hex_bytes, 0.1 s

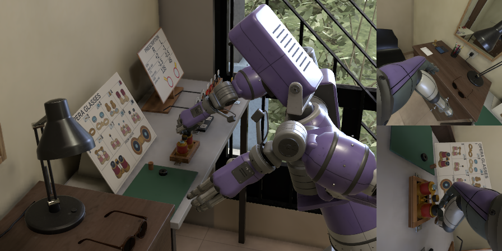R -33 1100 1985, -26 82 51, -89 -1 -45, 0, tips 16 37 105, 19 57 107, 6 44 74, -10 40 66. L 33 786 1179, -39 67 63, 72 -20 66, 96, tips 15 12 123, 21 -106 124, 4 -106 125, -13 -107 122. Base. Camera 1169, -1 48 88, 100 2 0

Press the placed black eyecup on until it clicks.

80B7FE8158037F97FBFFF80080080080480D809800800800800800800800800800800800800000800800800800800800800800800800800800800800800
